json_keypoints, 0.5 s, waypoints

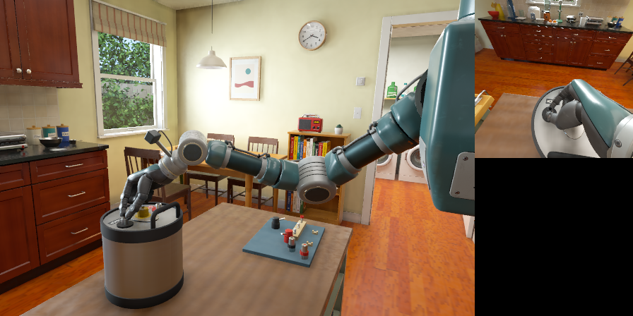R 695 39 1040, 10 53 -84, 98 -19 0, 2, tips 16 35 124, 16 58 125, 7 44 66, -10 42 58, -22 41 53. Base. Camera 147 521 1310, 46 -87 -19, -88 -47 2
{"arm": {"points": [683.1, -24.3, 1141.5, 684.5, 41.0, 1040.2, 705.7, 36.9, 1040.2], "thumb": [15.7, 34.6, 124.5], "index": [15.9, 58.3, 125.4], "middle": [6.8, 44.2, 65.6], "ring": [-10.0, 42.2, 57.9], "little": [-21.8, 41.1, 52.6]}, "base": [0.0, 0.0, 0.000]}

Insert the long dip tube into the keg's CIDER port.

{"arm": {"points": [684.5, -26.2, 1142.3, 682.3, 39.5, 1041.0, 708.5, 34.9, 1040.9], "thumb": [15.8, 30.8, 124.7], "index": [15.3, 62.4, 125.5], "middle": [6.8, 44.2, 65.7], "ring": [-10.6, 41.7, 57.3], "little": [-20.7, 40.2, 52.4]}, "base": [0.0, -0.1, 0.000]}
